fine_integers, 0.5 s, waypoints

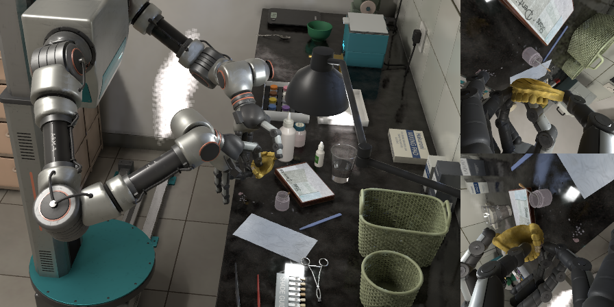R 546 -283 97, 61 40 -68, -61 -31 -73, 17, tips 0 -18 145, 23 102 129, 0 17 147, -23 102 129. L 573 -264 113, 41 -67 -62, 71 -19 68, 69, tips 0 46 145, 23 -78 145, 0 -42 147, -23 -78 145. Camera 583 -1553 1000, -6 83 -56, 99 10 4
54567,-28288,9718,-20381,12092,-4508,1727,0,-1822,14456,2303,10247,12907,0,1675,14694,-2303,10246,12908,57317,-26447,11259,19173,11480,48,6940,0,4550,14483,2303,-7795,14481,0,-4160,14652,-2303,-7794,14481

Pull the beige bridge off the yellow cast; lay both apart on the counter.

54570,-28287,9718,-20400,12098,-4527,912,0,-1414,14551,2303,10227,12941,0,1075,14694,-2303,10226,12942,57362,-26344,11235,19154,11513,-3,5451,0,2140,14098,2303,-7884,14466,0,-647,13764,-2303,-7884,14467
